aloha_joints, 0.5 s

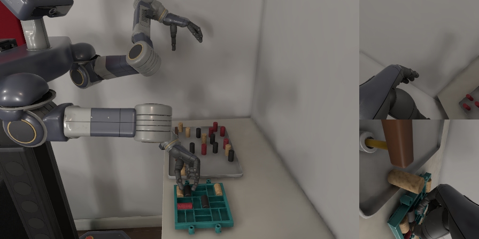R joints 3 88 -119 89 53 -104 67, 469 -131 900, -7 -81 -58, 98 4 -17, 14, tips 15 26 125, 15 67 126, 6 43 72, -10 40 65, -22 39 58. L joints -27 109 47 98 -60 -110 -67, 490 304 1288, 31 8 -95, -95 12 -30, 96, tips 15 12 123, 21 -106 124, 4 -106 125, -13 -107 122, -28 -104 102. Torso joints 578. Base. Camera 441 -769 1471, 1 89 -45, 100 -2 -2
[-0.465, 1.903, 0.817, 1.715, -1.055, -1.920, -1.174, 1.00, 0.015, 0.012, 0.123, 0.021, -0.106, 0.124, 0.004, -0.106, 0.125, -0.013, -0.107, 0.122, -0.028, -0.104, 0.102, 0.044, 1.541, -2.077, 1.557, 0.921, -1.820, 1.169, 0.14, 0.015, 0.026, 0.125, 0.015, 0.067, 0.126, 0.006, 0.043, 0.072, -0.010, 0.040, 0.065, -0.022, 0.039, 0.058, 0.578, 0.000, 0.000, 0.000]

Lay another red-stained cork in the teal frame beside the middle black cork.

[-0.464, 1.909, 0.814, 1.707, -1.057, -1.921, -1.169, 1.00, 0.015, 0.012, 0.123, 0.021, -0.106, 0.124, 0.004, -0.106, 0.125, -0.013, -0.107, 0.122, -0.028, -0.104, 0.102, 0.100, 1.652, -1.918, 1.562, 1.008, -1.728, 1.063, 0.16, 0.015, 0.026, 0.125, 0.015, 0.069, 0.126, 0.006, 0.044, 0.074, -0.010, 0.040, 0.065, -0.021, 0.039, 0.060, 0.575, 0.000, 0.000, 0.000]
